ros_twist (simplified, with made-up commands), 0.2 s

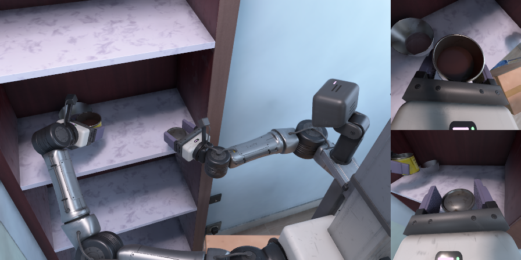R 516 297 82, 87 50 0, 50 -87 0, 70. L 577 562 98, 66 -53 -54, -64 -77 -2, 70. Base. Camera -239 496 915, 65 -23 -73, -27 -96 5

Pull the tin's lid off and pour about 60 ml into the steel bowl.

right_twist: {linear: {x: 0.088, y: -0.025, z: -0.108}, angular: {x: 0.00, y: 0.00, z: -0.88}}
right_gripper: {position: 0.059}
left_twist: {linear: {x: 0.135, y: 0.128, z: 0.007}, angular: {x: 0.28, y: 0.13, z: 0.56}}
left_gripper: {position: 0.060}
cmd_vel: {linear: {x: 0.000, y: 0.000}, angular: {z: 0.00}}
